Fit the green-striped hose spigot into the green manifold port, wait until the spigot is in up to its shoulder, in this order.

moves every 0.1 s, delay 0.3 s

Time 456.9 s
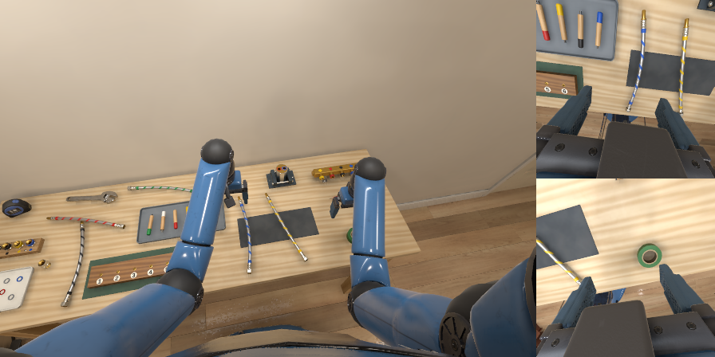C555 R566695351500600500599500513094e556651273 L469680352500600500599500513094e454644277 E493555

hold
B501499497
B505495490
B511490480
B516486469
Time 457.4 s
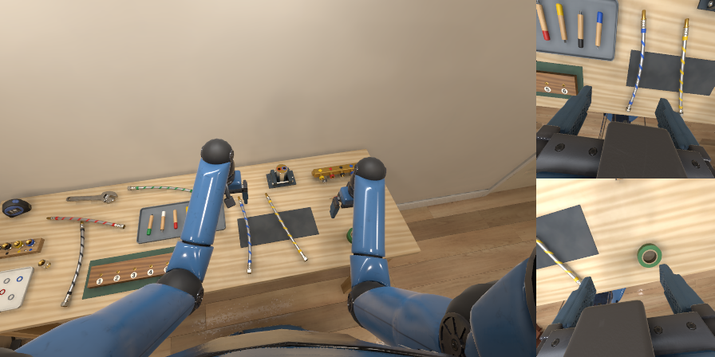C555 R566695351500600500599500513094e556651273 L469680352500600500599500513094e454644277 E493555

B520482460
L503501503 B524478453
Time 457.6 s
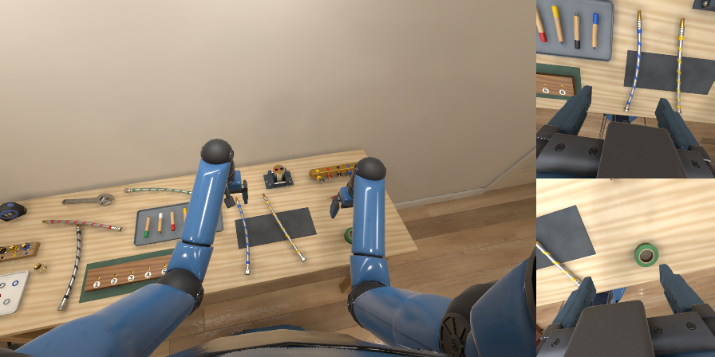C554 R567694352500600500599500513094e556652274 L469679353500600500599500513094e454645277 E493555

B527474446
B529471440
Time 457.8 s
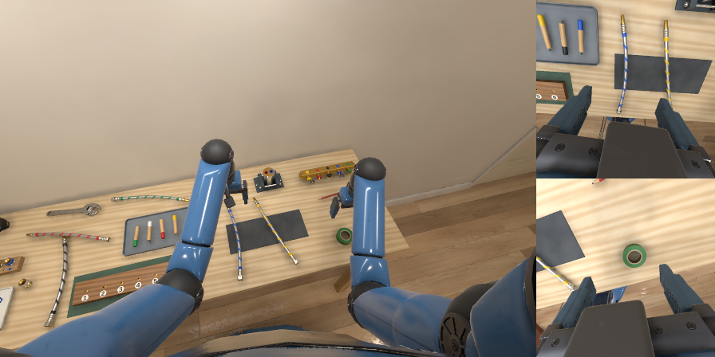C555 R567694352500600500599500513094e555652274 L469680353500600500599500513094e453645276 E493555

B530470437
B531470435
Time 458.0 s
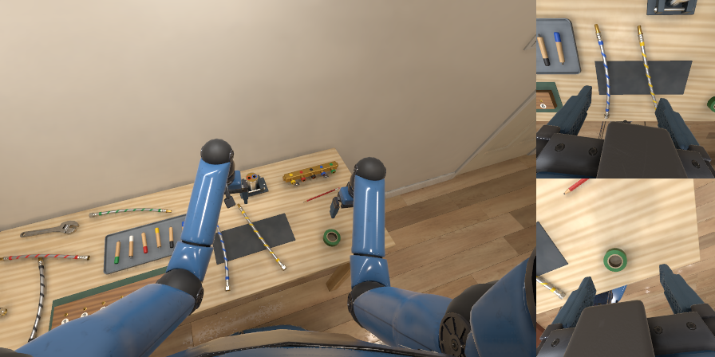C555 R566695351500600500599500513094e554651272 L469680352500600500599500513094e452644274 E493555

B532470435
B531470437
